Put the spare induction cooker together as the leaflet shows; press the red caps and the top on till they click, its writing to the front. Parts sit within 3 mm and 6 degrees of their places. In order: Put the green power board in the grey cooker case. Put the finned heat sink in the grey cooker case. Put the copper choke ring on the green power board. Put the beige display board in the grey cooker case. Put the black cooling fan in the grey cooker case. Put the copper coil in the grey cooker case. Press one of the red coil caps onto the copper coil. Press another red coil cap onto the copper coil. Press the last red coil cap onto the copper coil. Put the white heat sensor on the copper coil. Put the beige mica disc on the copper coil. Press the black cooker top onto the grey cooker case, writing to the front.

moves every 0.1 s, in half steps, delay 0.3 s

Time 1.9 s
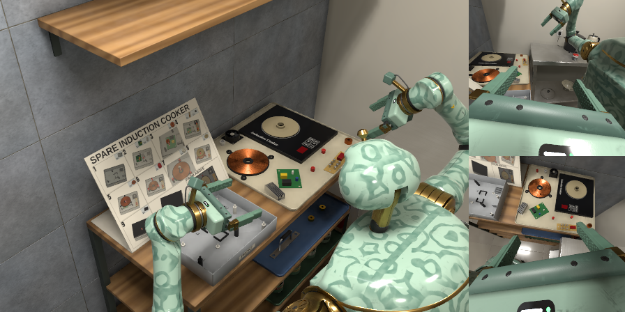C538 R596695546446573542537476590110e674708531 L507703476579513559559508420110e473753397

B527484499
B526485500
B524486500
B522487500
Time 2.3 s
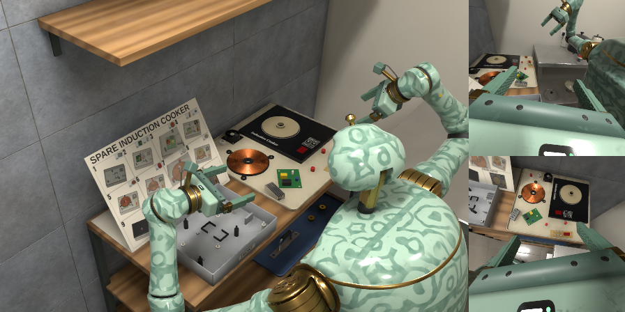C538 R592695560446573542538476589110e670708545 L503703490579513559559508419110e469753411

B521488500
B519489500
B516490499
B513492500
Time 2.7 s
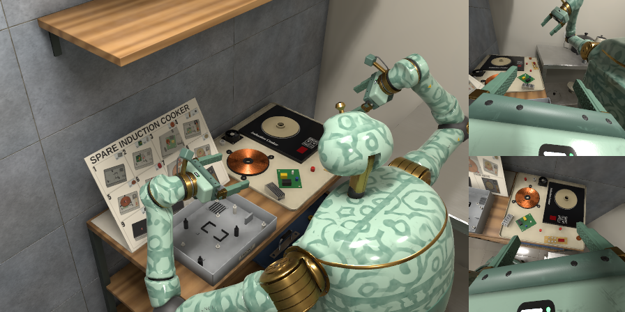C538 R589695571446573542538476589110e667708557 L500703501579513559559508419110e466753423

B510494500
B508495500
B505497500
hold
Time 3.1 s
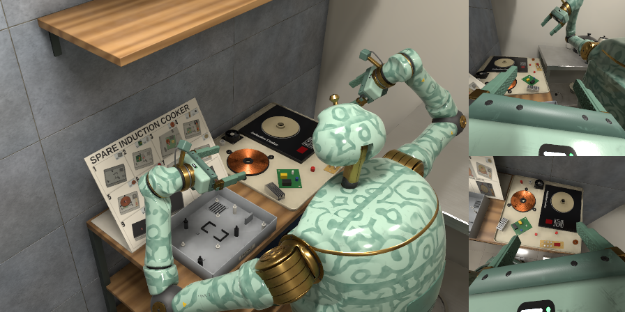C538 R588695579446573542538476589110e665708565 L498703509580513559559508419110e464753432

hold
hold
hold
hold
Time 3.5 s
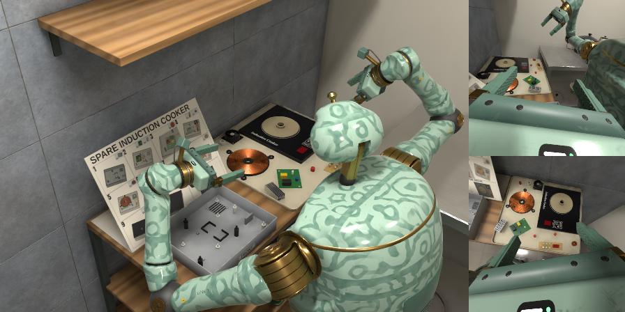C538 R587695581446573542538476589110e664708568 L498703511580513559559508419110e463753434

R491506509498494504500 L494490495494498500500
R478514520499486510500 L485480487488494503500
R465524533497478516500 L474468480480490506500
R455532540498472520500 L468458475472488506500
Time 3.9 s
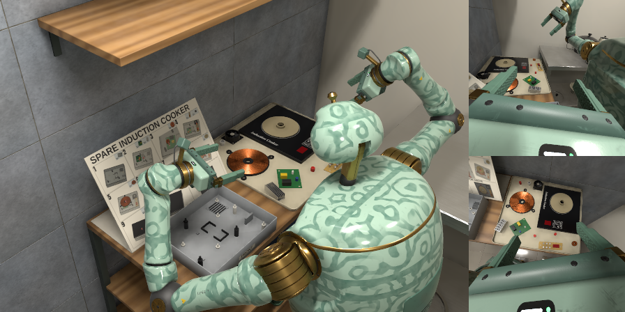C538 R587695581445572542537476590110e665708567 L498703510579514559559508419110e463753434

R449534544500470524500 L464454473470486504500
R450534546500470526500 L462452471470484506500
R450532548502470526500 L460452471472482506500
R452532546504472526500 L462452471472480506500
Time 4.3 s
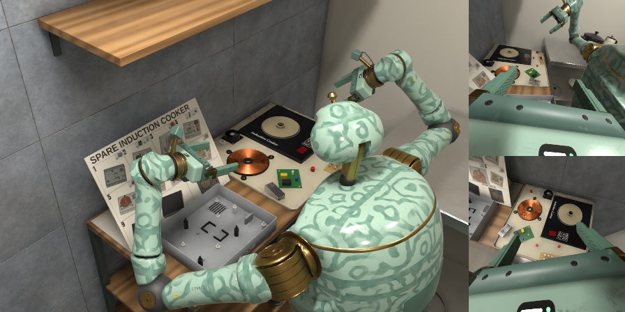C538 R578701589431566530523481595110e664717567 L492695506574526562565497424110e457742432

R449536542508472525500 L462452471474478506500
R447542540514472523500 L460450471474478506500
R448546532519472516500 L460450471476478504500
R451550520523472508487 L459450469476476506500
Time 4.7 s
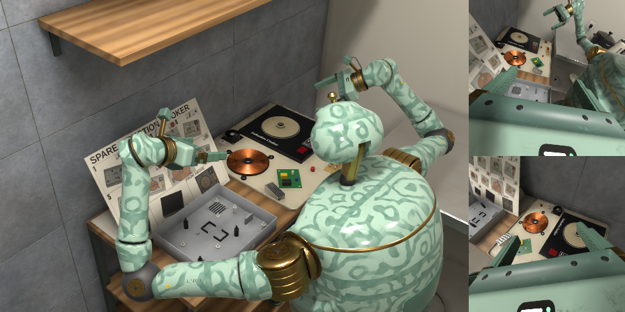C538 R567708599415551513504482598110e663727567 L483684499564543564575484436110e451725427

R458550505526474498500 L459454469478474506500
R465546495529476492480 L459458469478472506500
R473542484529478486500 L461468467478472506500
R480538478526482480493 L465478467480474506500
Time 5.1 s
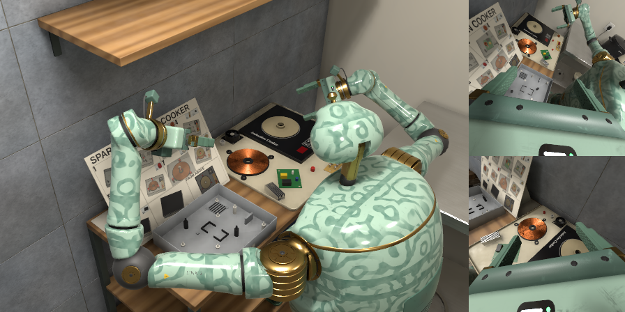C538 R556719605410543501486468594097e660729568 L474674493551557565585477453110e449708422

R488534473526484476500e491472513 L465488465480472504500
R492532471524482474493e479494516 L467498465480472504500
R494532470522482472500 L469510464482472505500
R493530468522482472493 L469518464482470505492
